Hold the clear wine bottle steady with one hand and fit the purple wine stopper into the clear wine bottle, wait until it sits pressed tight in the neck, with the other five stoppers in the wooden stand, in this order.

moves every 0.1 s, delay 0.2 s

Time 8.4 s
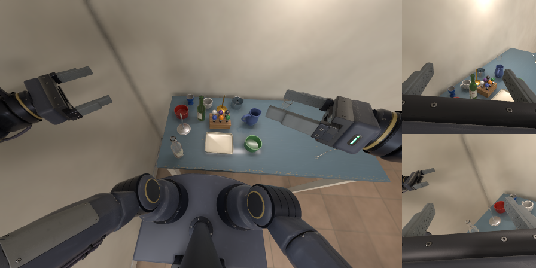C560 R541553299424521561565532569110e570559189 L434563323575511565564514424110e435537224

hold
B496498505
B487491516
B476483531
L503498496 B465475545
R503499496 B458469555
B453465562
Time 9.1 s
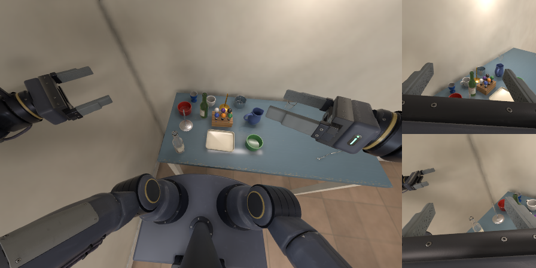C560 R542553299424521561565532569110e569559189 L434563323575511565564513424110e434537227

B452464563
B455467559
B460471553
B469478541
B480486526
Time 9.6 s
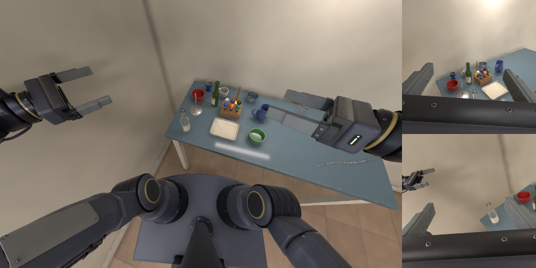C560 R541553299424521561565532569110e570559190 L434562323575511565564514424110e435537225

B492494511
hold
hold
hold
hold
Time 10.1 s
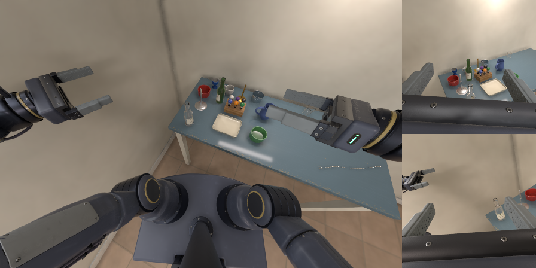C560 R542553299424521561565532569110e571559189 L434563323575511565564513424110e435537224

hold
hold
R501501502500500500497
R503506508499500499500
R505512516497500497491
R507518524496500496500
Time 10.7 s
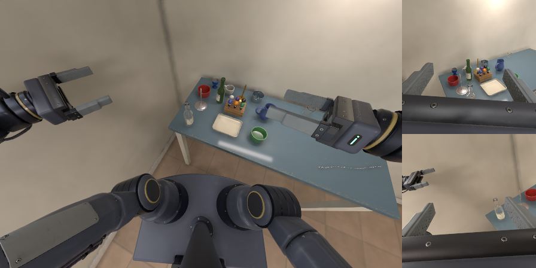C560 R542553299424521561565532569110e571558190 L434563323575511565564514424110e435537224

R510523529496501495493
R512528535495501494500
R513530539494501493493
R514532540494501493500
R514533540494501493492
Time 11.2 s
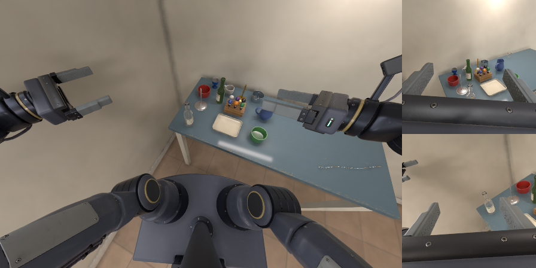C560 R546564312426532560568531567094e575549201 L434563323575511565564514424110e435537224

R514533541493501493500
R514532540494501493493
R514532540494502493500
R514532540494502492493
R514531539494501492500
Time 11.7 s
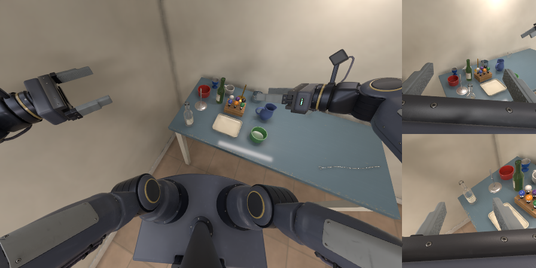C560 R554583336433549555573530562072e581535232 L434563323575511565564514424110e435537224

R514531539494501493492
R514532540494501493500
R514532540494501493493
R515532540494501493500
R515532540494502493492
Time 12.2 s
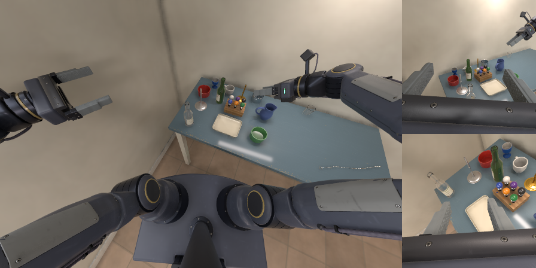C560 R561601358441564549577526558051e583533261 L434563323575511565564514424110e435537224

R514532539494502492500
R512533539494501492493
R509534536494501493500
R506537534494501493500
R501538530496501495500
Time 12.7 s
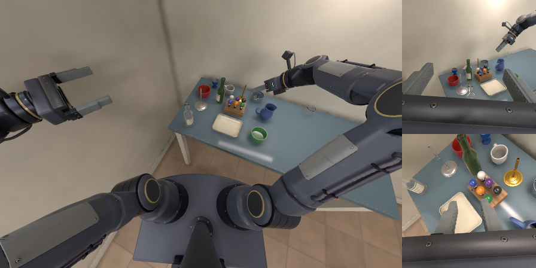C560 R568619380452577542582522554035e582541288 L434563323575511565564514424110e435537224

R497537526
R494533520
R493528514
R492525510
R493520508
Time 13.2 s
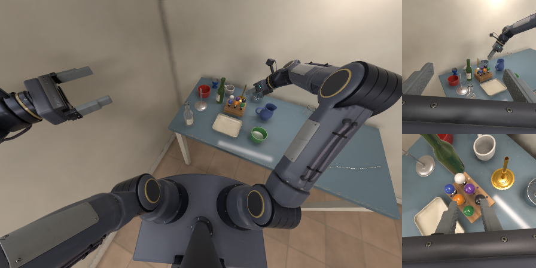C560 R567639394456582538583520552035e581553306 L434563323575511565564514424110e435537223

R496510504
hold
hold
hold
hold
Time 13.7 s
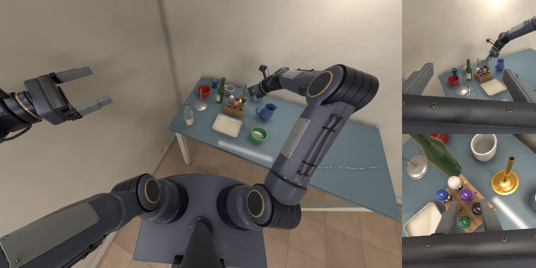C560 R565646397457582538583520552035e580556309 L434563323575511565564514424110e435537223

hold
R499498498500500499500
hold
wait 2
R494506502
R489512505500499501500
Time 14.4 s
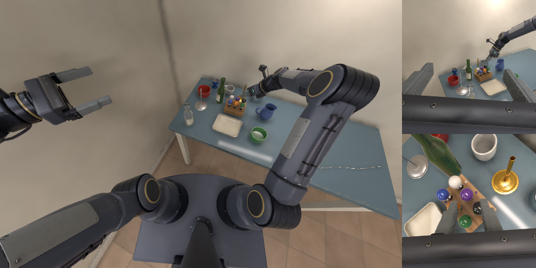C560 R565646397457582538583519552035e580555309 L434563323575511565564514424110e435537224

R488515506
R491515506
R492513506
R493511505
R495510504
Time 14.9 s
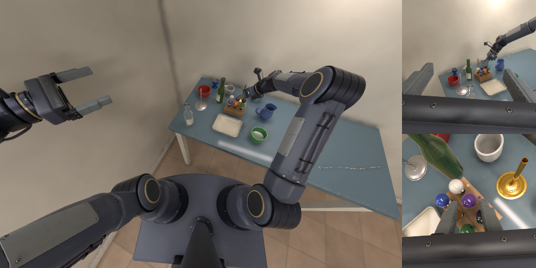C560 R560653400456582538583520552035e578560314 L434563323575511565564514424110e435537223

R496508503500500500465 L501500499
R498504501 L504505502499500500500
R499500500 L508511505498500501496
L512516509498499501500
L514520512497499501492
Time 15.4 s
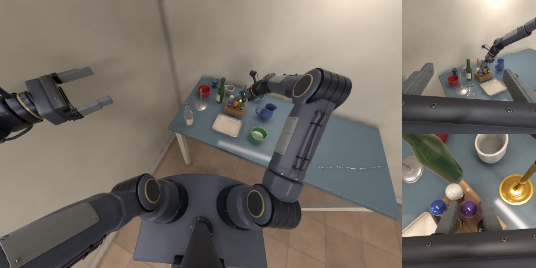C560 R558657402456582537583520552035e578563316 L434564323575512565564513424110e435537224

L517524514496500502500
L519528516495500502493
L521530517495499503500
L522531517495499503496
L522531518495499502500
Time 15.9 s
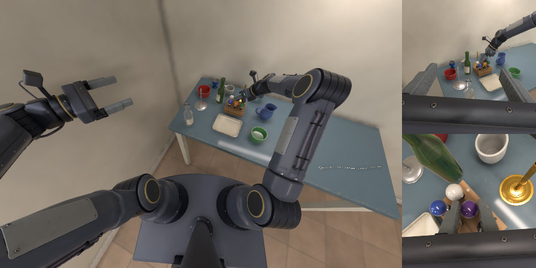C560 R558657402456582537583520552027e578563316 L444578332574519564564509424098e432535230

L522532518495499502496
L521531518495499502500
R500498499 L522532518495499503496
L521532517495499503500
L520534516495499502496
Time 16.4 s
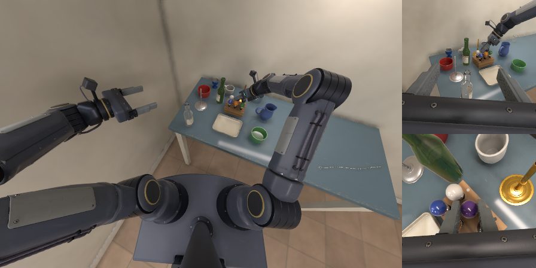C560 R558657402456582537583520552026e578563316 L456595343572528563565504424086e427533245

L518535515495499502500
L517536514495499502500
L516536512497499502500
L514536511
L511533509
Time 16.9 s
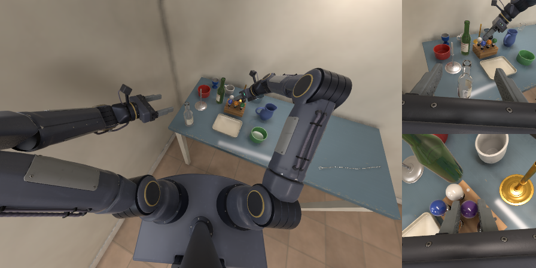C560 R558657401456582537583520552026e578563316 L466614352570537561566500425082e424533267

L509531507
L507527505
L506524503
L504520503
L503516502
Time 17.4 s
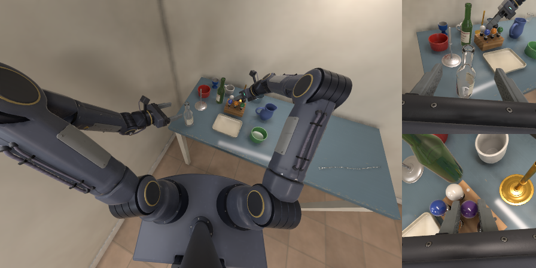C560 R558657401456582537583520552026e578562316 L471630356570538561566500425082e423538285

L502509501
hold
hold
hold
hold
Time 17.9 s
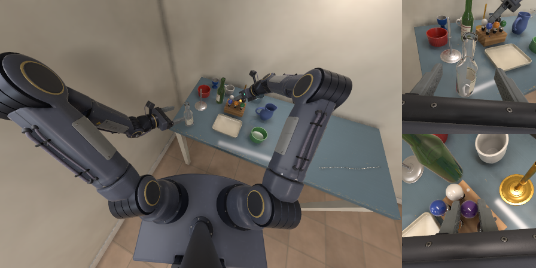C560 R558657401456582537583520552026e577562316 L473638357570537561566500425082e423542294

L500499498
hold
L499498498
hold
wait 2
L505508503
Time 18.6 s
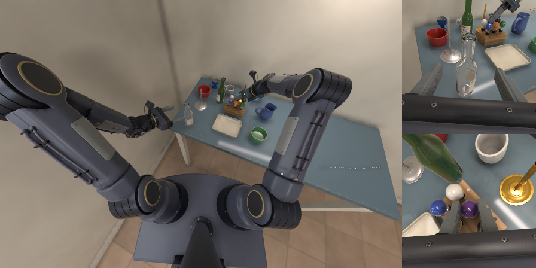C560 R558657401456582537583520552026e577562316 L473637357570538561566500425082e423542294

L510516508
L514523512
L516528514
L516528514
L515525513
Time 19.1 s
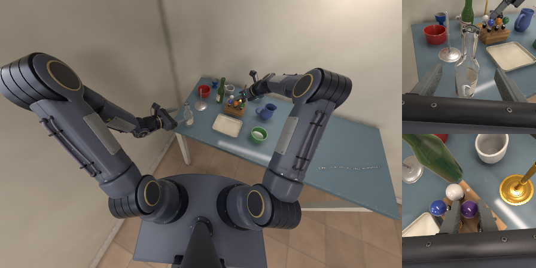C560 R558657401456582537583520552026e577562316 L478647362570538561566500425082e425550307

L514520511
L512517510
L510512508
L508509506
L505505503
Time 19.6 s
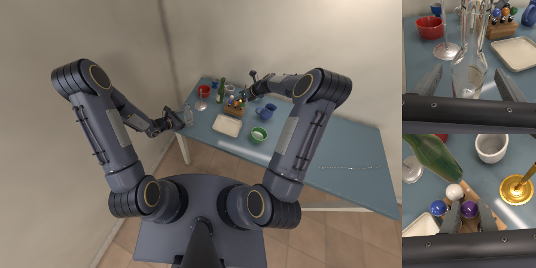C560 R557657401456582537583520552026e577562316 L485658369570537561566500425082e429560319

hold
hold
L500499499500500500460
hold
hold
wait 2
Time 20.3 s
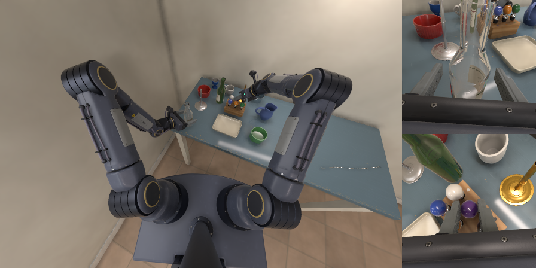C560 R557657401456582537583520552026e577562316 L487659370570538561566500425078e430562321

hold
hold
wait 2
R500496499
R500495499
hold
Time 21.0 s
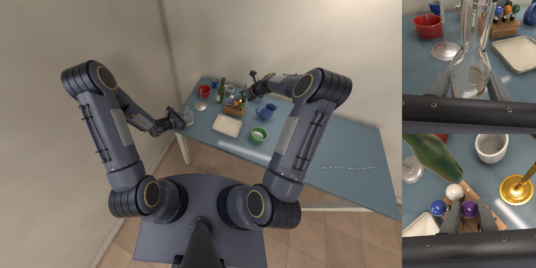C560 R557657401456582537583520552026e577562316 L487659370570538561566500425051e430562321

hold
hold
hold
hold
R500492499500500500506
R500483499
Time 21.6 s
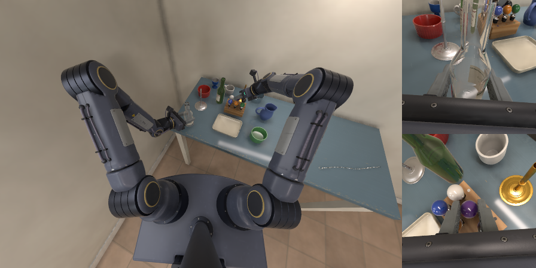C560 R558656401456582537583520552026e577562315 L487659370570538561566500425051e430562321

R500474499
R500468498
R500459499
R499454498
R492454494
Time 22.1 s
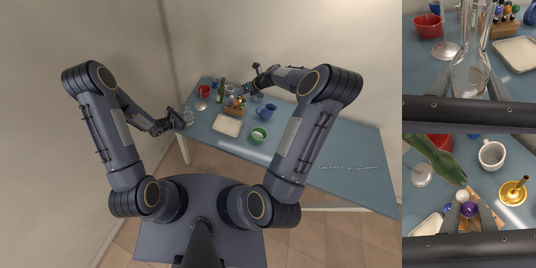C560 R558641401456582538583520552027e575555310 L487659370570538561566500425051e430562321

R483457490
R472467483500498499500
R463477478500497500500
R457482474500497500500
R458484474500497500500
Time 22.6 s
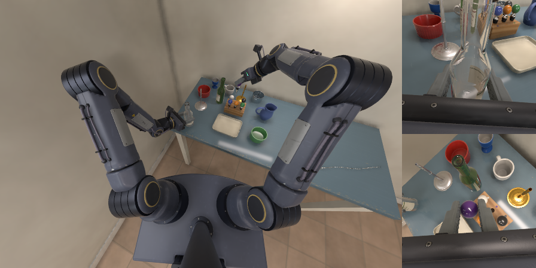C560 R546622395456582537582520554027e570544300 L487659370570537561566500425051e430562321

R457485474500497500500
R458485475500497500500
R458484474500497500500
R458484474500497500500
R458485474500497501500
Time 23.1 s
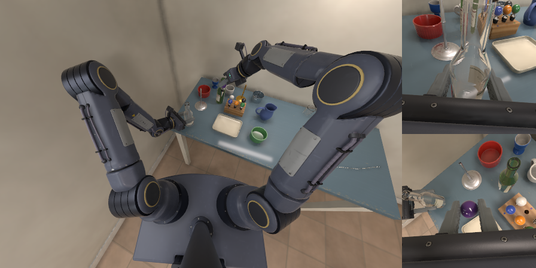C560 R523614381454582534579519558027e564537289 L487659370570537561566500425051e430562321

R458485475500497501500
R461488476500497500500
R463492477500497500500
R468496480
R472499482
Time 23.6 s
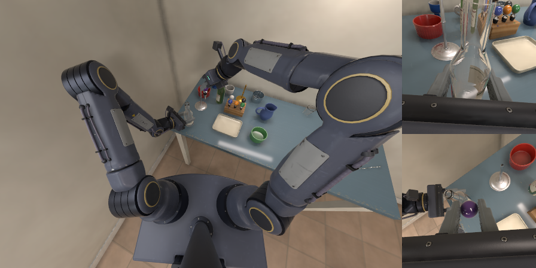C560 R503608369453582532576520562027e559533282 L487659370570537561566500425051e430562321

R477501485
R482501488
R490501493 L500499499500500500500
R497500497
hold
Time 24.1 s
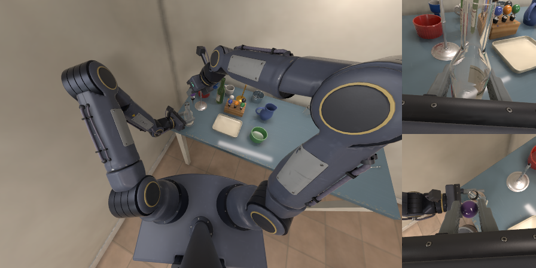C560 R490608361452582532575520563027e554532278 L487659370570537561566500425051e430562321

hold
hold
R495499504500500500490
R489500509
R484503513 L500499499
R484504513
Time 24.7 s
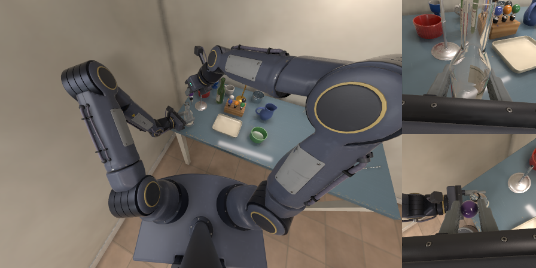C560 R488608363452582531575520563027e552533281 L487659370570537561566500425051e430562321

R489508509
R494512504
R498515501
R500517499
R501518499
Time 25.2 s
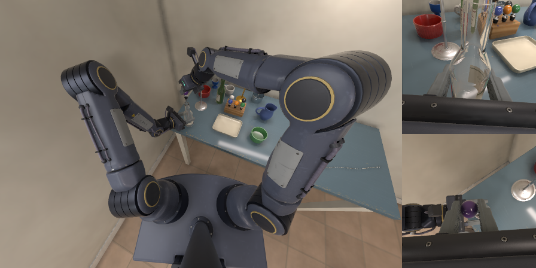C560 R482613368452582532575520563026e547535286 L487659370570537561566500425051e430562321

R501518499
R501515498
R500511498
R501507499
R501506499
